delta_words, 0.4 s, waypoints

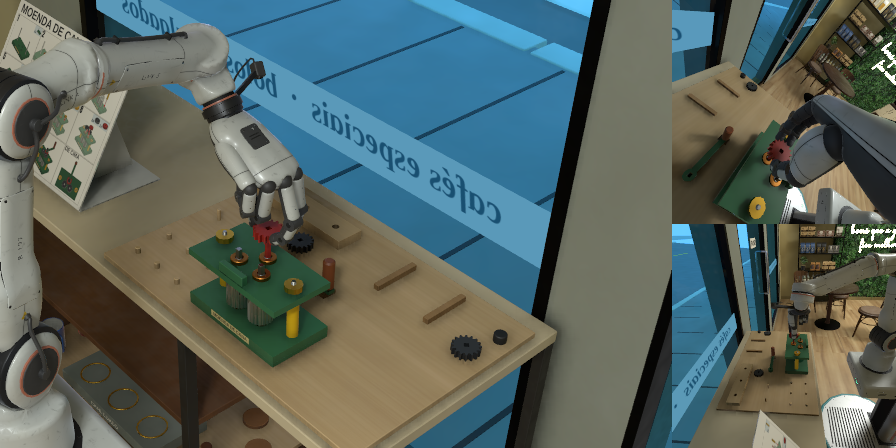R -61 974 1401, 1 100 0, 74 -1 -67, 36, tips 21 37 176, 33 94 178, 8 94 178, -14 60 80, -31 59 72. Base. Camera 1176, 3 57 82, 100 -5 0

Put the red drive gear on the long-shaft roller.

R down 8 tipaway 0 close 14t502525493i498488497m500488496r500500500l501500500 B500500501
